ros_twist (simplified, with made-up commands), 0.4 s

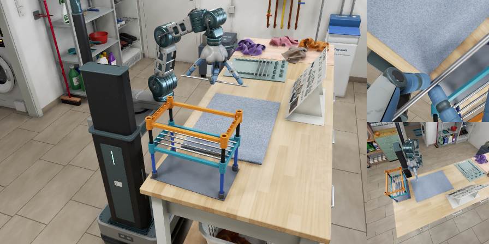R -43 -469 1205, 0 0 -100, -100 6 0, 2, tips 0 -8 156, 118 0 143, 0 13 156, -117 0 143. Base. Camera -1248 -835 1812, 77 33 -55, 37 -93 -4

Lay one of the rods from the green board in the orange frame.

twist: {linear: {x: 0.000, y: 0.000, z: 0.000}, angular: {x: 0.00, y: 0.00, z: 0.00}}
gripper: {position: 0.000}
thumb: {thumb_x: 0.000, thumb_y: 0.000, thumb_z: 0.000}
index: {index_x: 0.000, index_y: 0.000, index_z: 0.000}
middle: {middle_x: 0.000, middle_y: 0.000, middle_z: 0.000}
ring: {ring_x: 0.000, ring_y: 0.000, ring_z: 0.000}
cmd_vel: {linear: {x: -0.280, y: -0.001}, angular: {z: 0.013}}
